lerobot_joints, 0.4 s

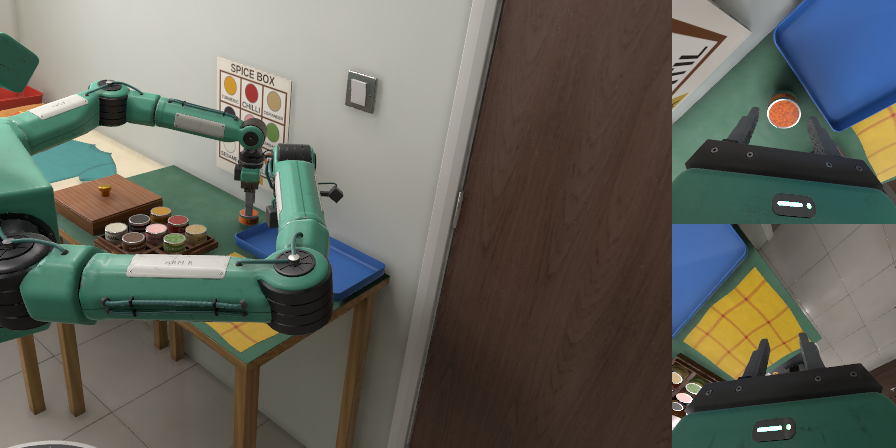R joints 98 44 -88 105 -82 97 -103, 567 -200 178, -1 0 -100, -27 -96 0, 44. L joints 96 31 -104 70 99 -82 3, 726 231 70, -1 0 -100, -56 -83 1, 72. Torso joints 539. Camera -32 -1078 814, 56 69 -46, 80 -59 10
{"right_j1.pos": 98.4, "right_j2.pos": 43.8, "right_j3.pos": -87.5, "right_j4.pos": 104.7, "right_j5.pos": -82.1, "right_j6.pos": 96.7, "right_j7.pos": -102.8, "right_grip.pos": 40, "left_j1.pos": 96.0, "left_j2.pos": 31.1, "left_j3.pos": -103.9, "left_j4.pos": 70.0, "left_j5.pos": 99.0, "left_j6.pos": -81.9, "left_j7.pos": 3.5, "left_grip.pos": 65, "t1.pos": 539.3}

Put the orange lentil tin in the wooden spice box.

{"right_j1.pos": 98.4, "right_j2.pos": 43.8, "right_j3.pos": -87.5, "right_j4.pos": 104.6, "right_j5.pos": -82.1, "right_j6.pos": 96.7, "right_j7.pos": -102.8, "right_grip.pos": 40, "left_j1.pos": 95.3, "left_j2.pos": 31.2, "left_j3.pos": -103.9, "left_j4.pos": 70.1, "left_j5.pos": 98.5, "left_j6.pos": -81.2, "left_j7.pos": 3.6, "left_grip.pos": 65, "t1.pos": 539.3}
